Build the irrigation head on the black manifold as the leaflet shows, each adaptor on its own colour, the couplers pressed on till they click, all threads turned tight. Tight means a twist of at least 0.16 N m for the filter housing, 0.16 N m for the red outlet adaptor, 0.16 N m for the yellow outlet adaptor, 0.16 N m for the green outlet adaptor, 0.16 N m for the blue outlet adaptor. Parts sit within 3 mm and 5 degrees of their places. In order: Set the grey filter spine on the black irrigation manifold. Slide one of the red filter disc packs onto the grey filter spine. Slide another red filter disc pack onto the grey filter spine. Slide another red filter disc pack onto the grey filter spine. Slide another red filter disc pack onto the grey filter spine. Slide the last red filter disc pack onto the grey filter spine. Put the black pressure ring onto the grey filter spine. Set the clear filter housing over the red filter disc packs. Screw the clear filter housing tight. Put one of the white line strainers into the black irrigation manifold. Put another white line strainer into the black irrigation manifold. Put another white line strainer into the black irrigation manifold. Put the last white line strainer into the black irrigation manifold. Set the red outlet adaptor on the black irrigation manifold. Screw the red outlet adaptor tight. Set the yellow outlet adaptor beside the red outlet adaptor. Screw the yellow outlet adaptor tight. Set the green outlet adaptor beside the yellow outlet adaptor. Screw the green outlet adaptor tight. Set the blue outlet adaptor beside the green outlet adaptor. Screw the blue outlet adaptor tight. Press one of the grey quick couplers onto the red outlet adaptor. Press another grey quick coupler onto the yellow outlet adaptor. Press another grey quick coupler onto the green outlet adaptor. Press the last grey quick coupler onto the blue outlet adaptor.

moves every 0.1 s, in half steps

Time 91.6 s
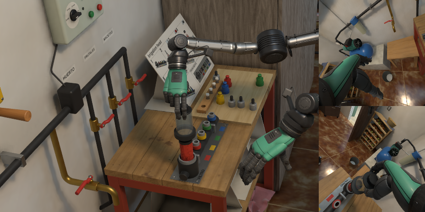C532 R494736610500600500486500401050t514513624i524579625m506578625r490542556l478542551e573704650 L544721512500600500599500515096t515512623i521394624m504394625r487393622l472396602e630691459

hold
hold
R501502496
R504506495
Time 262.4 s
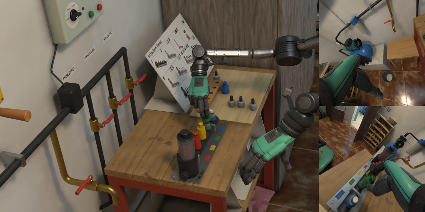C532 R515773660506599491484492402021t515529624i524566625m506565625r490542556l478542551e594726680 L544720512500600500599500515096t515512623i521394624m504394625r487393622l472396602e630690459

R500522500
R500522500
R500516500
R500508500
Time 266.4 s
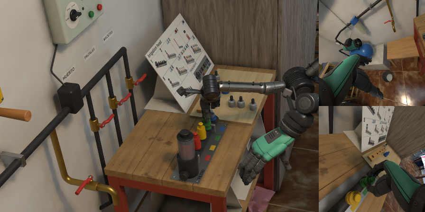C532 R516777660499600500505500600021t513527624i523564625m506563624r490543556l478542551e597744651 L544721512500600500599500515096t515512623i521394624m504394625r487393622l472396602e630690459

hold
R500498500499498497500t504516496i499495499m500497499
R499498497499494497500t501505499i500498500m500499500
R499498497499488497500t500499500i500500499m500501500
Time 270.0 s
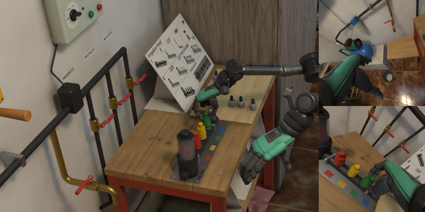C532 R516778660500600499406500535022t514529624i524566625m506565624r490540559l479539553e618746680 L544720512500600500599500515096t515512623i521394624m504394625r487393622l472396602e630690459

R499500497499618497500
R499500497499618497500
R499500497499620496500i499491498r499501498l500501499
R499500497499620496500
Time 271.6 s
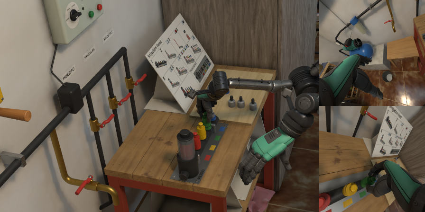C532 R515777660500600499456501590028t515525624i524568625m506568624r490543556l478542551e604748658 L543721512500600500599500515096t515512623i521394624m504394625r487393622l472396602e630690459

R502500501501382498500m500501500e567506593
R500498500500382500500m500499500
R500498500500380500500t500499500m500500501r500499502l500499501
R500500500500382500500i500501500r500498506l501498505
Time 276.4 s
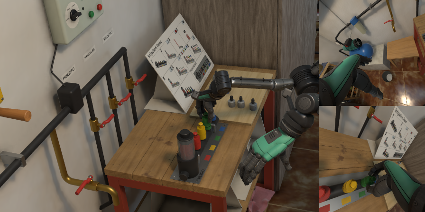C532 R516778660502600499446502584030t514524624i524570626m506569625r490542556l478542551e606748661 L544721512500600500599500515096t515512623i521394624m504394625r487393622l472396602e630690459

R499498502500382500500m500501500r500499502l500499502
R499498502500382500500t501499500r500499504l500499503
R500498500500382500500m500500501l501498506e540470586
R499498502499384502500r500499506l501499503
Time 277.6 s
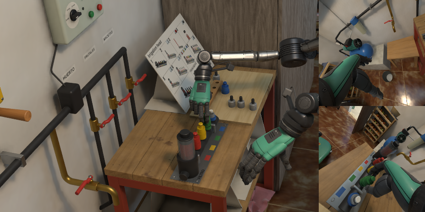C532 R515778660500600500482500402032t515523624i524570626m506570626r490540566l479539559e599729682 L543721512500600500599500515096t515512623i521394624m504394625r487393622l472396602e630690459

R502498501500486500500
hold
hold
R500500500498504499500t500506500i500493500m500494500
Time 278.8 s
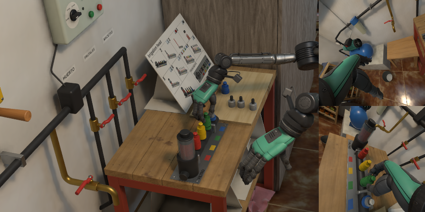C532 R516778660501600501411502454021t514529624i525565626m506565625r490540562l479540556e615737688 L544720512500600500599500515096t515512623i521394624m504394625r487393622l472396602e630690459

R501498496497618501500t504519494l500500498
R501498496497618501500r500500497l500500498
R501498496498618499500
R499498497498618499500i497487496r500501497l500501498
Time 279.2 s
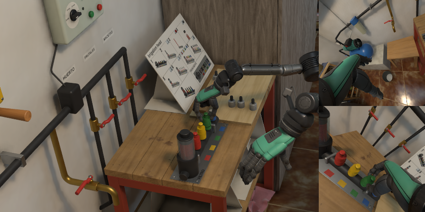C532 R516778660501600499406501535021t514529624i525565626m506565625r490540559l479540554e618745680 L544720512500600500599500515096t515512623i521394624m504394625r487393622l472396602e630690459

R499498497501620498500
R499498496501620498500
R499498496501620498500r500501498l500501498
R499498497501618498500
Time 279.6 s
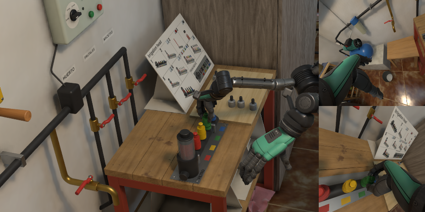C532 R516778660500600499464501593021t515529624i524565626m506564625r490541557l478541552e607748661 L544720512500600500599500515096t515512623i521394624m504394625r487393622l472396602e630690459

R499498496501610498500
R499498496501572498500r499502499
R499498496501530498500
R501498498
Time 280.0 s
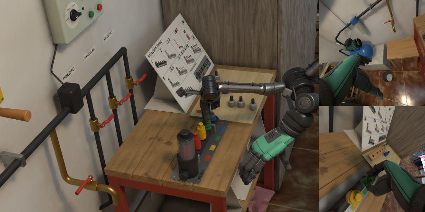C532 R516778659500600500506500600021t515528624i524565626m506564625r490543556l478541551e597744649 L544720512500600500599500515096t515512623i521394624m504394625r487393622l472396602e630690459

hold
Rt503516496i498491498m500494498
R501498498500498500500t501505499i499497499m500498499
R501498498500494500500t500499500i500501500m500501500
R500500500500488500500t500498500m500501500
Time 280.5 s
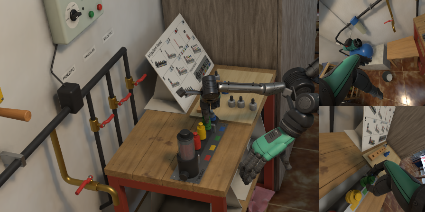C532 R516778659501600500504500600023t515528624i524567626m506565625r490543556l478541551e597744649 L544720512500600500599500515096t515512623i521394624m504394625r487393622l472396602e630690459

R500500500500476500500t500498500i500501500m500501500
R499500502499442502500t500498500i500501500m500502500e539522547
R499498502497406501500t500496500i500503500m500504500
R501498503498386499500t500497500
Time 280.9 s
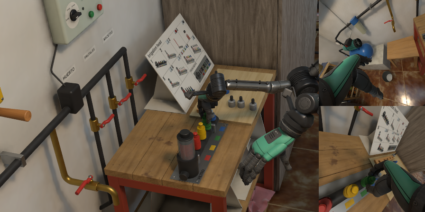C532 R516778660501600499466501594028t515525624i524569626m506568625r490543556l478541551e604748658 L544721512500600500599500515096t515512623i521394624m504394625r487393622l472396602e630690459

R501498503500382500500
R499498502500382500500i500501500r500498502l500499501e559492593
R499498502500382500500i500501499r500499504l500499503
R499498502500382500500i499500499r500498507l501498506
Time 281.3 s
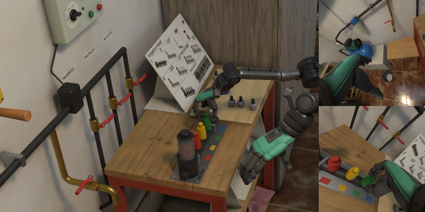C532 R516778660504600500407504537032t515523624i524571626m506570625r490542558l478541552e616747676 L544720512500600500599500515096t515512623i521394624m504394625r487393622l472396602e630690459

R499496504499384502500l500500504
R499498504499384504500r500500504l500500502
R499498504499384504500r500500502l500500502
R499498504499384504500r500500502
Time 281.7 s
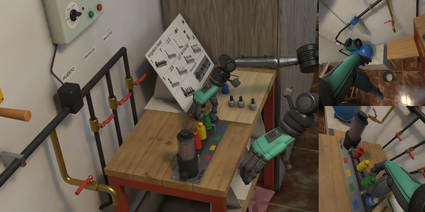C532 R516778660503600502411504455032t515523624i523570625m506570625r490541563l478540556e616738687 L544720512500600500599500515096t515512623i521394624m504394625r487393622l472396602e630690459

R498496506499384504500r500500502
R497498503497382503500r500500502l501500502
R497498501497390501500r500499501
R499496497497428501500
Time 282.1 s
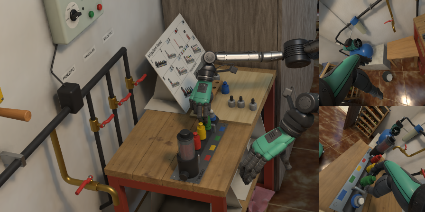C532 R515778660500600501471501404032t515523624i523570625m506570625r490541566l479540559e601730683 L544720512500600500599500515096t515512623i521394624m504394625r487393622l472396602e630690459

R501496498498470499500
hold
Rl500499500
R501500503500502500500t500502500i500498500m500497500
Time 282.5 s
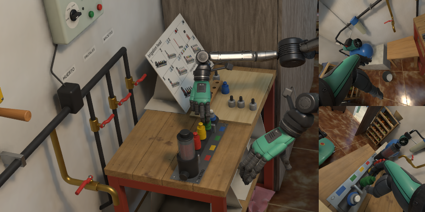C532 R516778660500600500485500401032t515523624i523570625m506570625r490540566l479539559e597728681 L544720512500600500599500515096t515512623i521394624m504394625r487393622l472396602e630690459

R499500502500504500500t500508500i500493500m500495500
R498500499500508500500t500510500i500490500m500495500
R498498499500512500500t500504500i500501500m500500499
R500498500500524500500t501503499i500499499m500498499
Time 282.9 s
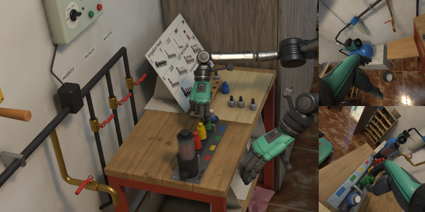C532 R515778660500600500480500402024t515527625i524566626m506567625r490540566l479539559e598729682 L544720512500600500599500515096t515512623i521394624m504394625r487393622l472396602e630690459

R501500503498558499500t501512496i499495498m500494498r500501498l500501498
R502500501498594499500t502519494i499489497m500490497r500500497l501500497
R502498501498612499500t502520493i498489497m499490496r500500497l501501497e586540528
R503498499497616501500i498488497m499490496r500500497l501501498
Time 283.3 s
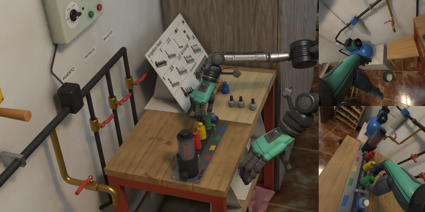C532 R515778660501600501430501429022t514529624i524566625m506566625r490540563l479539557e612736687 L544720512500600500599500515096t515512623i521394624m504394625r487393622l472396602e630690459

R501498498496618501500t503519494r500500497l501501498
R501498498497618501500m500490497l500500498
R501498498498618499500r500500497l500500498
R501500498498618499500
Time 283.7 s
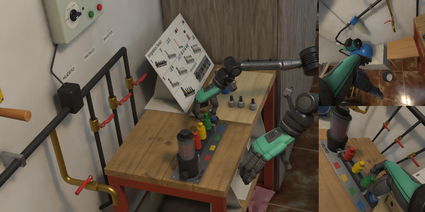C532 R516778660500600500400500494021t514529624i524566625m506565625r490540560l479540554e619743684 L544720512500600500599500515096t515512623i521394624m504394625r487393622l472396602e630690459

R499500497499618497500t504520494r500501497l500501498
R499500497499618497500
R499500497501618498500
R501500498501620498500i498490497m500492497r500501499l500501499
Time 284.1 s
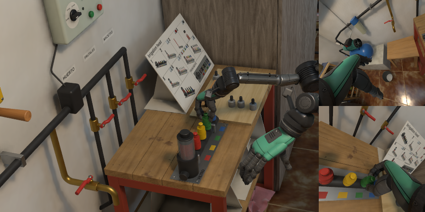C532 R516778660499600499437500577021t514528624i524565625m506564625r490541557l478541552e611749666 L544720512500600500599500515096t515512623i521394624m504394625r487393622l472396602e630690459

R501500498499620496500
R499500496499612496500
R499500496499572496500t504522493r499501499l500500499
R501500496501528498500
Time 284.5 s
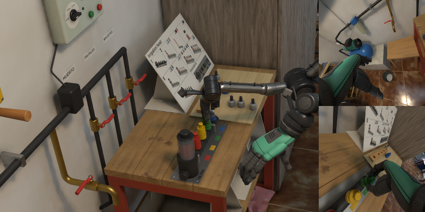C532 R516778660499600500504500600021t514528624i524565625m506565625r490542557l478542551e597744650 L544721512500600500599500515096t515512623i521394624m504394625r487393622l472396602e630690459

hold
hold
Rt503515496i499493498m500495499r500501499
hold
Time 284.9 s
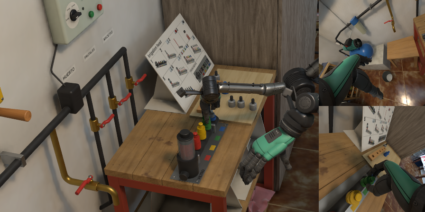C532 R516778659500600500505500600022t515528624i524566625m506565625r490543556l478542551e597744649 L544720512500600500599500515096t515512623i521394624m504394625r487393622l472396602e630690459

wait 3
R499500497498498499500t501507498i499496499m500497499
R499500497498494499500t500499500i500499500m500499500
R501500498500488500500i500501500m500501500
R500500500500476500500t500498500i500501500m500501500
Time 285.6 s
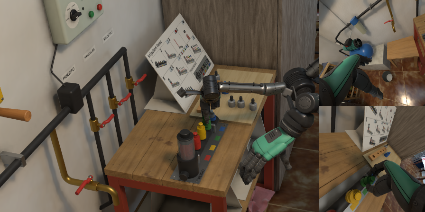C532 R516778659500600500501500600025t515527624i524568626m506566625r490543555l478542551e597744650 L544720512500600500599500515096t515512623i521394624m504394625r487393622l472396602e630690459

R500502500500442500500t500498500i500502500m500502500e539522547
R499500502498406499500t500497500i500502500m500503500
R501498503498386499500i500502500m500503500
R499496504500382500500t500498500i500501500
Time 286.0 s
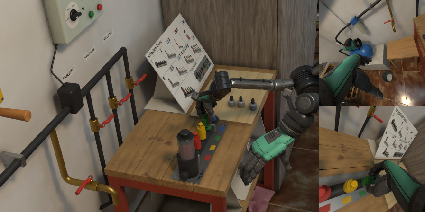C532 R516778659502600499447502585030t515525624i524570626m506569625r490543555l478542551e608749662 L544721512500600500599500515096t515512623i521394624m504394625r487393622l472396602e630690459

R499498502499382502500r500500501e559490593
R499498502499382502500r500498504l501499504
R499496502499382502500r500499503l500499503
R499496504501382503500r500498506l501498505
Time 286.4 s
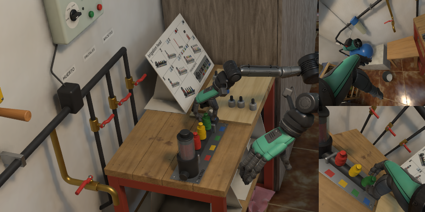C532 R516779659504600500401504516032t515524624i524570626m506570625r490541559l478541553e617745680 L544720512500600500599500515096t515512623i521394624m504394625r487393622l472396602e630690459

R498496506501384503500r500499504l500499502
R498496506499384502500
R497496503499384504500r500500502l500500502
R497498503497382503500r500500502
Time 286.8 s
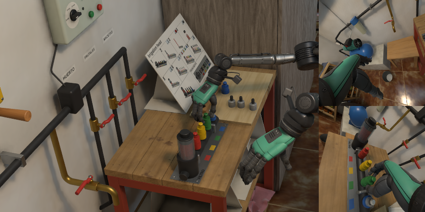C532 R516779660503600503422504438032t515524624i524570626m506570625r490540563l478540556e613736688 L544720512500600500599500515096t515512623i521394624m504394625r487393622l472396602e630690459

R497498503497382503500r500500502
R497496501497390503500r500500502l501500502
R500496500497428501500r500500502
R501496498
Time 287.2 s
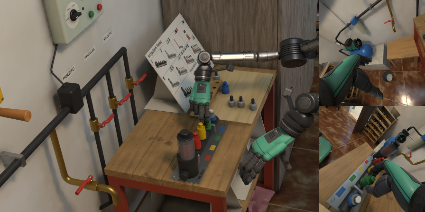C532 R515778660500600500479500402032t515524624i524570626m506570625r490540565l478539558e598729682 L544720512500600500599500515096t515512623i521394624m504394625r487393622l472396602e630690459

Rl500500501
R502498501500500500500
hold
hold
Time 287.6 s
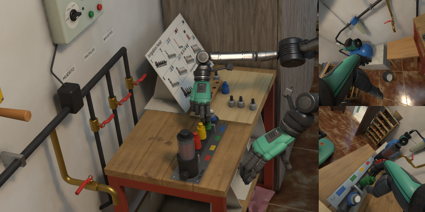C532 R515778660500600500484500401032t515524624i524570626m506570625r490540566l478539559e597728681 L544720512500600500599500515096t515512623i521394624m504394625r487393622l472396602e630690459

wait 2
R499500502
hold
R499500502
hold
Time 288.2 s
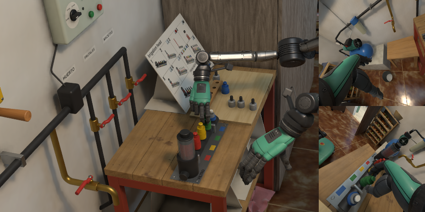C532 R515778660500600500484500401032t515524624i524570626m506570625r490540566l478539559e597728681 L544720512500600500599500515096t515512623i521394624m504394625r487393622l472396602e630690459

R500498500
hold
R500498500500502500500t500505500i499494500m501495500
R500500500500506500500t500510500
R500500500500510500500t500504500i500494500m500495500
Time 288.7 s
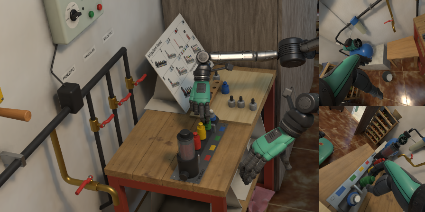C532 R515778660500600500481500402025t515527625i524567626m507567626r490540566l478539559e598728681 L544720512500600500599500515096t515512623i521394624m504394625r487393622l472396602e630690459

R500500500500514500500t500499500i500499500m500494500
R500500500500538500500t501507498i499494498m500496498r500500499
R501502503498578499500t502517495i498491497m500494497r500500497l501500498
R503500503498606499500t503522493i498489497m499493496e586544532
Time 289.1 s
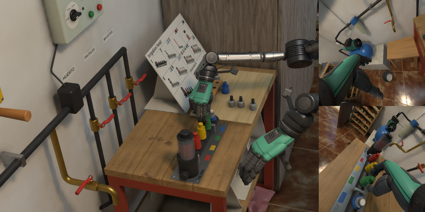C532 R515778660501600501454501411023t514527624i524566625m507565625r490540565l479539559e605732685 L543721512500600500599500515096t515512623i521394624m504394625r487393622l472396602e630690459

R504498501497616501500t504522493i499489497m499492497r500500497l501500497
R503498499497618501500i499487497m499491497r500500497
R501498496497616501500i498487496l501500498
R502498494497616501500t504519494m500491496r500500497l500500498
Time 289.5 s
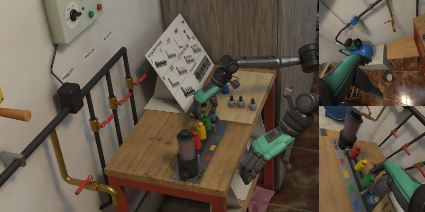C532 R516779660501600500401501483021t513529624i524566626m506564625r490540561l479539556e618740687 L544720512500600500599500515096t515512623i521394624m504394625r487393622l472396602e630690459

R502498494498618499500
R499498496498618499500t506520494r500501497l500500498
R499498496498618499500
R499498496500618500500m500493497r500501498l500501498
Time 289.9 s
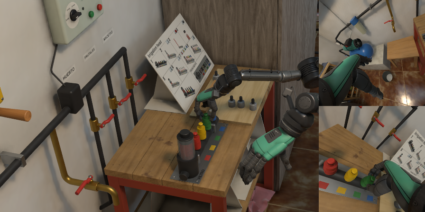C532 R516779660500600499422501562021t514529624i524565625m506563624r490541558l479540553e616748674 L544720512500600500599500515096t515512623i521394624m504394625r487393622l472396602e630690459

R499498496501620498500
R498498495499620497500
R498498495499618497500r500501498l500501499
R499498496501592496500
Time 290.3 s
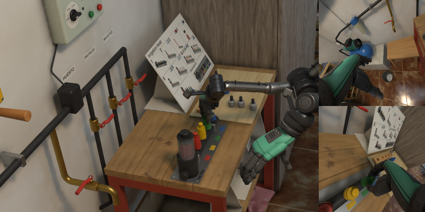C532 R516779660499600499493501600021t513529624i524565625m506563624r490542557l478541552e602747654 L544720512500600500599500515096t515512623i521394624m504394625r487393622l472396602e630690459

R499498496501548496500
R499498497501516498500
hold
hold
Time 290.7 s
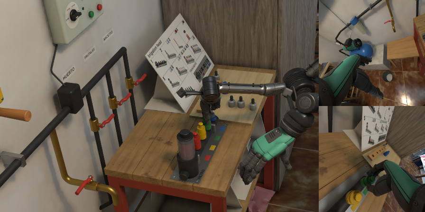C532 R516779660500600500506500600020t513529624i524565625m506563624r490542556l478541551e597744649 L544720512500600500599500515096t515512623i521394624m504394625r487393622l472396602e630690459

R499498497499496497500t503511497i499494499m500497499
R498498499498492499500t499500500i500499500m500499500
R498498499500488500500t500499500i500501500m500501500
R498498499500476500500t500499500i500501500m500501500
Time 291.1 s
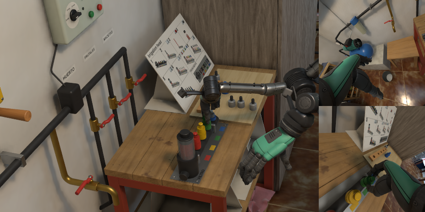C532 R516779660500600500500500600024t513527624i524567626m506565625r490542556l478541551e598745650 L544720512500600500599500515096t515512623i521394624m504394625r487393622l472396602e630690459

R498498499498442499500t501499500i500502500m500502500e537518545
R497498501498406499500t500498500i500502500m500503500
R499500502500386500500t500497499i500503499m500503499
R502500501500382500500i500501499
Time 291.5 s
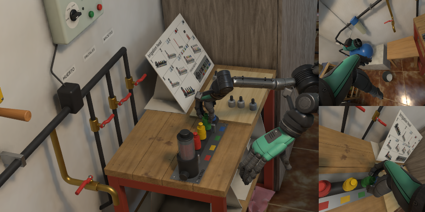C532 R515779660501600499438502579030t513524624i524570625m506568624r490542556l478541551e608749662 L544720512500600500599500515096t515512623i521394624m504394625r487393622l472396602e630690459

R502498501500382500500t500498500m500501500r500500501l500500501e559492593
R499498502500382500500t501499501i500500501m500501501r500500503
R499498502500382500500m500501501r500499503l501498505
R499498502500382500500t502501500r500498506l500499504
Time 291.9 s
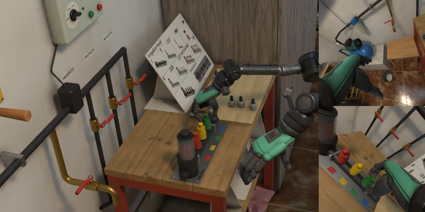C532 R516779660504600501400504506032t514523624i524570626m506569625r490541559l478540554e617745680 L544720512500600500599500515096t515512623i521394624m504394625r487393622l472396602e630690459

R499498504499384502500m500501500r500500504l500499502
R499498504499384504500r500500503l500500502
R499498504499384504500r500500502
R497498503499382504500
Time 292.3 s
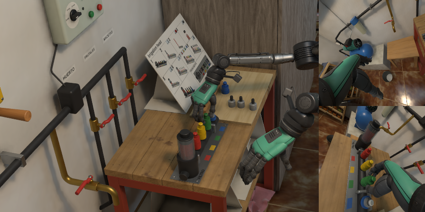C532 R516779660502600503428503430031t515524624i524570626m506570625r490541563l478540557e613736687 L544720512500600500599500515096t515512623i521394624m504394625r487393622l472396602e630690459

R497498503497382503500r500500502l500500502
R498498499497390501500r500500502
R501498498497428501500
R501496498l501499501
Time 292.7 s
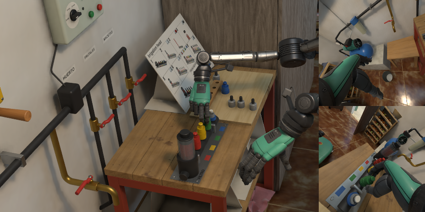C532 R515779660500600500484500401031t515524624i524570626m506570625r490540565l478540559e598729682 L543721512500600500599500515096t515512623i521394624m504394625r487393622l472396602e630690459

hold
R502498501501500498500
hold
hold
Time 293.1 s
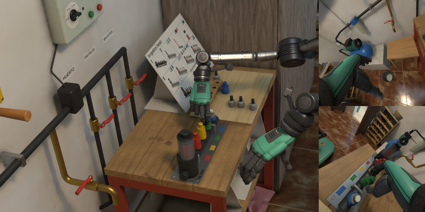C532 R515778660500600500484500401031t515524624i524570626m506570625r490540566l479539559e597728681 L544720512500600500599500515096t515512623i521394624m504394625r487393622l472396602e630690459

R500500500500504500500t500502500i500496499m500498500
R500500500500508500500t500507500i500493499m500492500
R499500502500512500500t500509500m500490500
R499498502498524499500t500501500i500501500m500496500
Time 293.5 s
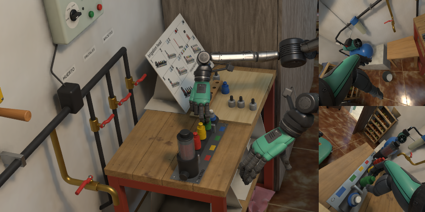C532 R515779660500600500478500403024t515527625i524567625m506565626r490540566l479539559e598729682 L544720512500600500599500515096t515512623i521394624m504394625r487393622l472396602e630690459

R501500503498558499500t501505499i499497499m500499499
R502500501498594499500t502516495i498491498m500494497r500500498l500501498
R504500501498614499500t503525491i498486496m500489495r500500497l501500497e588542528
R503498499497618501500t504528489i498485495m499487494l501500497
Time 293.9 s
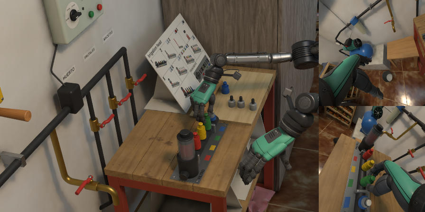C532 R515779660501600500422501437021t514529624i524566625m507565625r491540563l479539557e612736687 L544720512500600500599500515096t515512623i521394624m504394625r487393622l472396602e630690459

R503498497497618501500t504527490i498484495m499487494r500500497l501500498
R501498496497612501500i498483495m499486494r499500497l500500498
R499496496497590501500t505526490l500500498
R499496496499566502500t506527490i497484495m500487495r500500497l500500498
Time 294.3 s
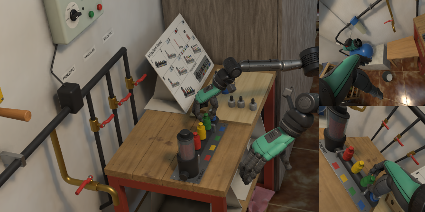C532 R516779660500600500400500503020t512529624i525565625m506564624r490540560l479539555e619742685 L544720512500600500599500515096t515512623i521394624m504394625r487393622l472396602e630690459

R499498496500552500500
R499498496500548500500t507528490r500501497l500501498
R499498496500546500500
R499498496500546500500
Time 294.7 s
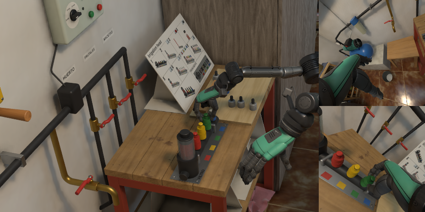C532 R516779660500600500407500536020t512529624i524565625m506564625r490541557l479540552e618746678 L544720512500600500599500515096t515512623i521394624m504394625r487393622l472396602e630690459

R499498497498546499500t508528489r500501499l500501499
R499498497498548499500
R499498497501548498500t511528490r500501499l500501499
R499498497501546498500
